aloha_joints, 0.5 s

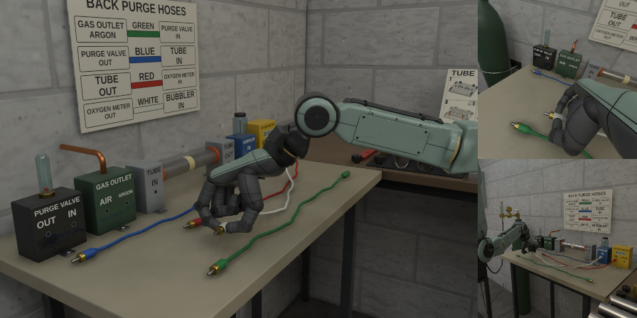R joints -37 -2 105 -1 -62 35, 474 344 892, -7 37 -93, 99 17 0, 1, tips 22 41 128, 26 69 130, 8 53 78, -13 50 70. Torso joints 747. Base. Camera -21 832 1207, 66 -71 -25, -73 -68 -1
[-0.648, -0.030, 1.840, -0.009, -1.076, 0.608, 0.00, 0.022, 0.041, 0.128, 0.026, 0.069, 0.130, 0.008, 0.053, 0.078, -0.013, 0.050, 0.070, 0.747, 0.000, 0.000, 0.000]

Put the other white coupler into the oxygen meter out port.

[-0.541, 0.019, 2.099, -0.056, -1.410, 0.675, 0.00, 0.024, 0.054, 0.122, 0.027, 0.057, 0.124, 0.008, 0.054, 0.076, -0.013, 0.052, 0.068, 0.747, 0.000, 0.000, 0.000]
